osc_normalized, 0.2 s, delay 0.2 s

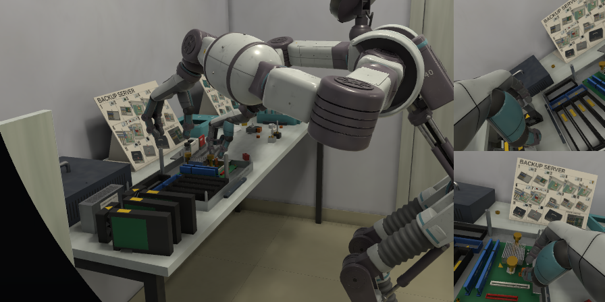R 624 104 848, 12 34 -93, 97 -23 4, 2, tips 21 42 153, 24 75 155, 9 54 89. L 591 459 1016, 1 0 -100, -100 1 -1, 63, tips 22 -17 153, 30 -99 154, 6 -100 154. Base. Camera -33 1528 1325, 38 -88 -29, -92 -39 -4

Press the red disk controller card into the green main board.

[0.001, 0.000, 0.018, 0.000, 0.000, 0.000, 0.97, 0.000, 0.000, 0.000, 0.000, 0.000, 0.000, 0.000, 0.000, 0.000, 0.000, 0.000, 0.000, 0.000, 0.000, 0.000, -0.05, 0.000, 0.000, 0.000, 0.000, 0.000, 0.000, 0.000, 0.000, 0.000, 0.000, 0.000, 0.000]
